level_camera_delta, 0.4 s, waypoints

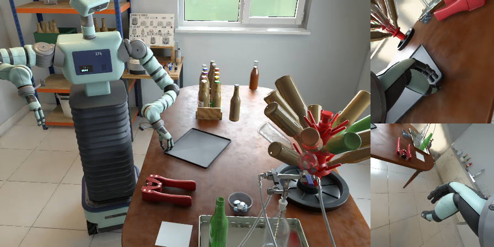R -612 622 1128, 0 100 0, 58 0 -81, 30, tips 12 18 104, 20 61 105, 5 61 106. L -101 881 1307, -1 100 0, -85 0 52, 14, tips 13 -26 104, 20 -53 105, 5 -53 105. Base. Camera 899, 0 49 87, 100 0 0

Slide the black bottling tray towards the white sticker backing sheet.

R500500500500500500501t500501500i500499500m500499500 L500500500500500500489t500495500i500507500m500504500 B500500500
